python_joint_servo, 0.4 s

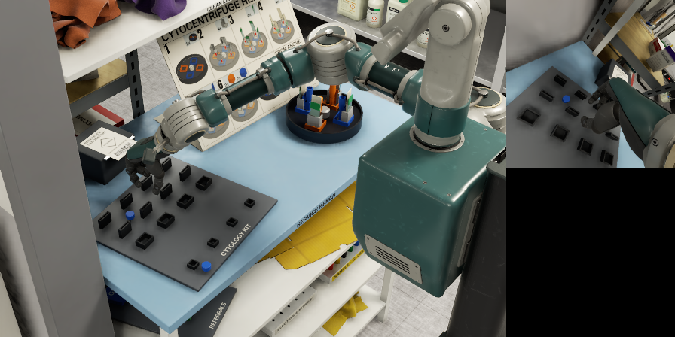R joints 88 10 -105 77 56 -56 69, 634 113 75, -1 2 -100, 97 23 -1, 18, tips 15 24 124, 15 70 126, 6 43 75, -10 41 66, -21 40 59. Torso joints 691. Base. Camera -343 834 1113, 52 -56 -64, -74 -68 0
arm.servo_j([1.535, 0.176, -1.824, 1.353, 0.981, -0.982, 1.212])
arm.gripper.move(0.018)
arm.move_thumb(0.015, 0.024, 0.124)
arm.move_index(0.015, 0.070, 0.126)
arm.move_middle(0.006, 0.043, 0.075)
arm.move_ring(-0.010, 0.041, 0.066)
arm.move_little(-0.021, 0.040, 0.059)
torso.move(0.691)
base.move(0.000, 0.000, 0.000)

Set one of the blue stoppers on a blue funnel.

arm.servo_j([1.486, 0.015, -1.846, 1.171, 0.976, -0.950, 1.221])
arm.move_thumb(0.015, 0.023, 0.124)
arm.move_middle(0.006, 0.044, 0.074)
arm.move_ring(-0.010, 0.041, 0.065)
torso.move(0.692)
